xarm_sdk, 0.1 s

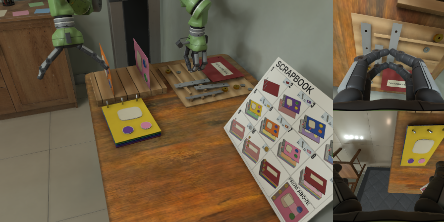R 598 -349 201, 34 0 -94, -8 100 -3, 126, tips 18 -101 127, 18 102 129, -18 101 129, -18 -102 128. L 496 118 98, 0 0 -100, -99 -17 0, 0, tips 18 9 144, 18 -6 142, -18 -7 143, -18 7 143. Base. Camera 1465 -309 654, -77 24 -59, 30 95 0
right.set_servo_cartesian([598.0, -349.1, 200.8, -178.0, 19.9, -174.7])
right.set_gripper_position(850)
right.move_thumb(18.5, -100.7, 127.2)
right.move_index(18.4, 102.2, 128.8)
right.move_middle(-18.4, 101.3, 129.3)
right.move_ring(-18.4, -102.4, 128.5)
left.set_servo_cartesian([495.6, 118.3, 98.1, -179.8, -0.3, -80.4])
left.set_gripper_position(0)
left.move_thumb(18.2, 8.9, 144.1)
left.move_index(18.4, -5.8, 142.4)
left.move_middle(-18.4, -6.8, 142.8)
left.move_ring(-18.4, 7.5, 143.0)
base.move(0.0, 0.0, 0.0)

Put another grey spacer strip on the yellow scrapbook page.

right.set_servo_cartesian([597.6, -349.1, 201.1, -178.0, 20.0, -174.7])
right.move_thumb(18.5, -100.7, 127.1)
right.move_middle(-18.4, 102.0, 128.5)
right.move_ring(-18.4, -102.1, 128.6)
left.set_servo_cartesian([497.0, 118.8, 100.5, -179.8, -0.2, -79.9])
left.set_gripper_position(103)
left.move_thumb(18.2, 15.9, 147.0)
left.move_index(18.4, -15.5, 147.1)
left.move_middle(-18.4, -16.4, 146.6)
left.move_ring(-18.4, 15.6, 146.8)
base.move(0.0, -0.1, 0.0)
